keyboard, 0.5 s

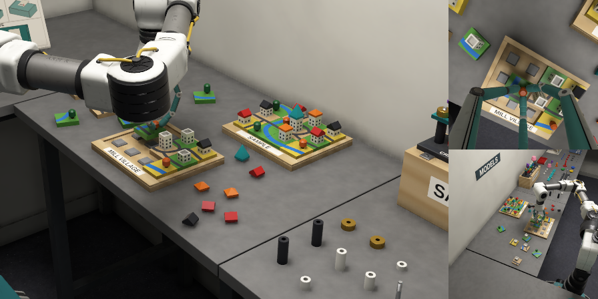R -149 762 1513, -1 100 0, 62 1 -79, 13, tips 0 -13 199, 11 6 199, -12 6 199. Base. Camera 833, 1 48 88, 100 -1 0

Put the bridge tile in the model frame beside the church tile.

> d1 f8 s6 x13
